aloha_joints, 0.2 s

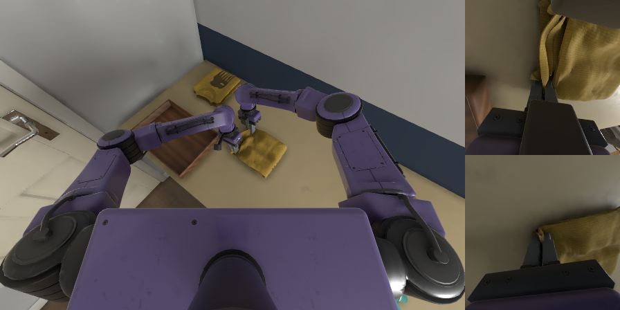R joints 85 9 62 59 -52 -92 -65, 546 -95 818, -15 -19 -97, -60 -76 24, 9. L joints 61 22 95 88 -76 -91 54, 437 -8 817, -15 -20 -97, -59 -77 25, 10. Torso joints 788. Base. Head 0 66. Camera 108 1 1481, 41 0 -91, 0 -100 0
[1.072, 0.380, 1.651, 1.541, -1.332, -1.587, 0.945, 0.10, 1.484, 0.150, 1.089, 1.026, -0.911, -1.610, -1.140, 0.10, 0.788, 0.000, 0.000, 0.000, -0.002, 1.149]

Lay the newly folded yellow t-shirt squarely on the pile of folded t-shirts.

[1.070, 0.371, 1.643, 1.531, -1.339, -1.585, 0.947, 0.06, 1.475, 0.142, 1.085, 1.009, -0.905, -1.619, -1.144, 0.04, 0.787, 0.000, 0.000, 0.000, -0.001, 1.149]
